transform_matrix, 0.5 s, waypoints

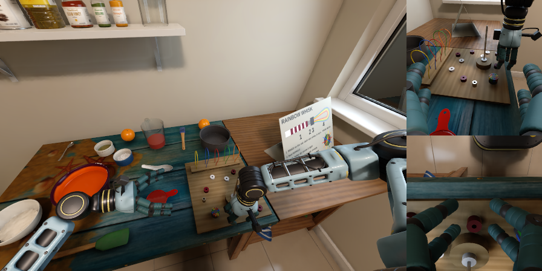R 336 -202 800, 1 0 -100, -1 100 0, 36, tips 19 -26 131, 19 26 131, -19 26 131, -19 -26 131. L 416 48 937, 14 -96 -26, -99 -15 0, 112, tips 19 66 131, 19 -66 131, -19 -66 131, -19 66 131. Base. Camera 136 -19 1387, 74 -17 -65, -22 -97 0
right matrix: -1.000 -0.010 0.005 0.336 -0.010 1.000 -0.003 -0.202 -0.005 -0.003 -1.000 0.800; gripper: 0.036; thumb: 0.019 -0.026 0.131; index: 0.019 0.026 0.131; middle: -0.019 0.026 0.131; ring: -0.019 -0.026 0.131
left matrix: 0.039 -0.989 0.140 0.416 -0.258 -0.145 -0.955 0.048 0.965 0.001 -0.260 0.937; gripper: 0.112; thumb: 0.019 0.066 0.131; index: 0.019 -0.066 0.131; middle: -0.019 -0.066 0.131; ring: -0.019 0.066 0.131
base: 0.000 0.000 0.000

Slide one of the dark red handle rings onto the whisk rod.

right matrix: -1.000 -0.001 -0.004 0.339 -0.001 1.000 -0.001 -0.203 0.004 -0.001 -1.000 0.801; gripper: 0.037; thumb: 0.019 -0.027 0.131; index: 0.019 0.027 0.131; middle: -0.019 0.027 0.131; ring: -0.019 -0.027 0.131
